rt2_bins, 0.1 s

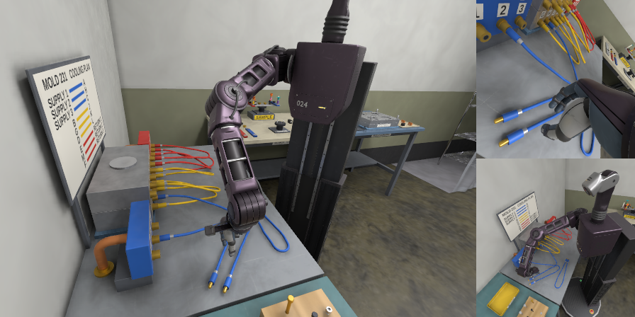R 461 -43 98, 6 12 -99, -60 -79 -13, 27, tips 13 17 104, 20 57 105, 5 57 105, -8 34 55, -18 33 50. Base. Camera 821 199 572, -75 -49 -44, -57 82 7

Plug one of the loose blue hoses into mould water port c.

0 129 125 126 122 127 158 197 128 128 128 128 128 128 128 128 128 128 128 128 128 128 128 128 128 128
